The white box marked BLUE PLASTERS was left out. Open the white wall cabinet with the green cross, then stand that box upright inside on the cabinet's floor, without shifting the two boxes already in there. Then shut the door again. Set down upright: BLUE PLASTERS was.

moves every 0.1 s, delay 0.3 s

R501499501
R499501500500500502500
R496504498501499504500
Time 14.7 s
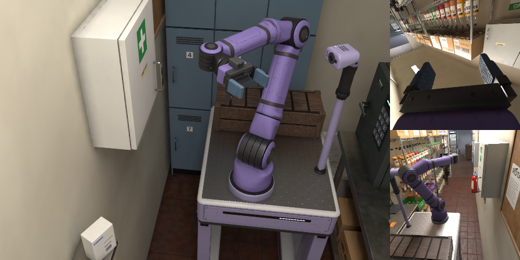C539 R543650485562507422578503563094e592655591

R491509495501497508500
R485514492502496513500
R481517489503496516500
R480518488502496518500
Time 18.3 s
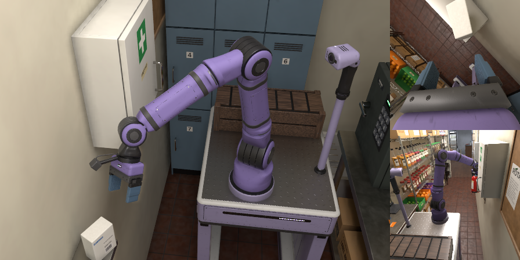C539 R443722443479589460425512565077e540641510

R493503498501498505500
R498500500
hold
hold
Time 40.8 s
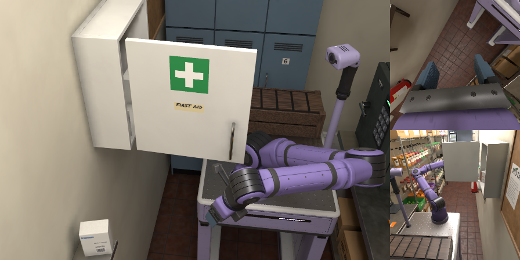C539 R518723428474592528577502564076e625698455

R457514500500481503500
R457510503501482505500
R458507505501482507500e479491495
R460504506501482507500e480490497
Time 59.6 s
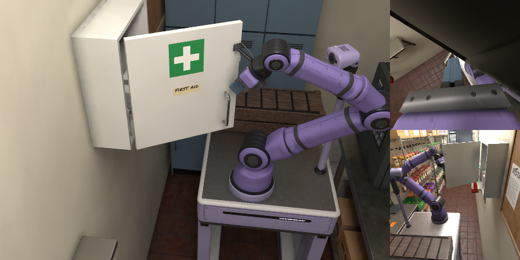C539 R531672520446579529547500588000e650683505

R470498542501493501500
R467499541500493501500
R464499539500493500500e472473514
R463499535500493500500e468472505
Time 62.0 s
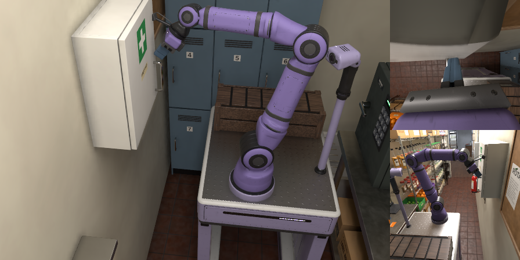C539 R466672573439579501502500600000e594641539

R526488502501500501535
R541485500501500501540e534512491
R547483499500500500536e534513480
R544484499500500500529e529513480
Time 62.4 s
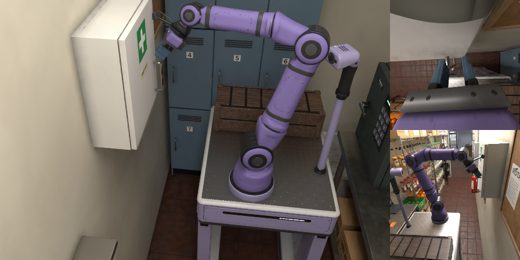C539 R470669573439579502502500600044e599643538

R533488499
R522492500
R511496501
hold
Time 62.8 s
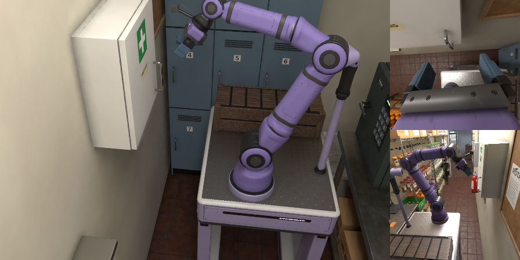C539 R487663573438578502502499600094e610647532

hold
hold
hold
hold
R499500501
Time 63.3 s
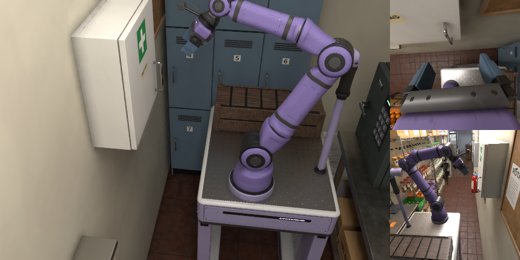C539 R491662573438579502502500600094e614649531

hold
hold
hold
hold
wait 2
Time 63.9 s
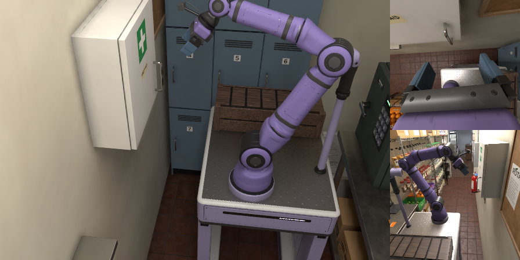C539 R491662573438579502502500600094e614649532

hold
hold
hold
hold
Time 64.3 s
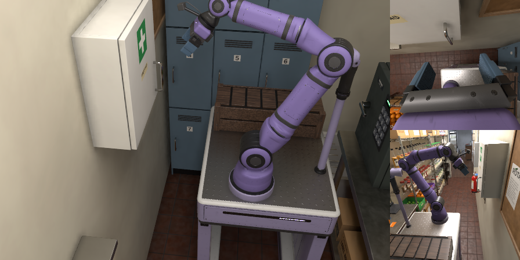C539 R491662573438579502502500600094e614649532

hold
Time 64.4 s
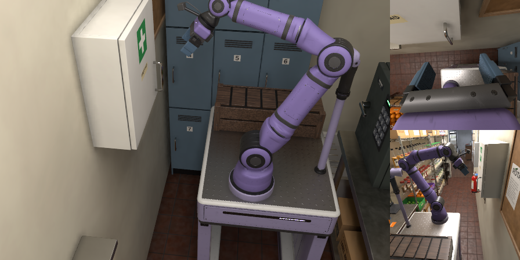C539 R491662573438579502502500600094e614649532

hold
hold
hold
hold
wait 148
done
